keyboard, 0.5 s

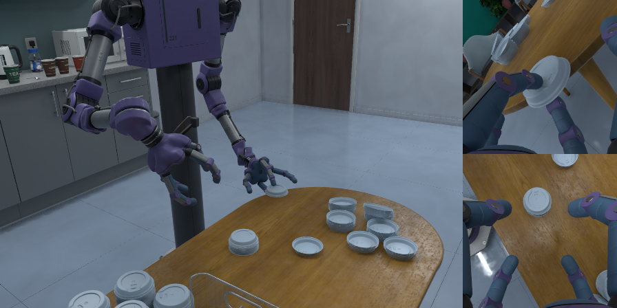R -115 478 1044, 55 81 21, -28 42 -86, 104, tips 0 -62 179, 62 0 179, 0 62 179, -62 0 179. L 137 714 1509, 39 14 -91, -92 -1 -40, 186, tips 0 106 179, 8 0 177, 0 -100 179, -12 0 179. Camera 734, -2 35 94, 100 5 0

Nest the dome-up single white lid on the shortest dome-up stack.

R> d9 f5 s5 i1 e2 j1 z2 thumb 0 0 1 index 2 0 0 middle 0 2 0 ring -2 0 0 L> r25 s1
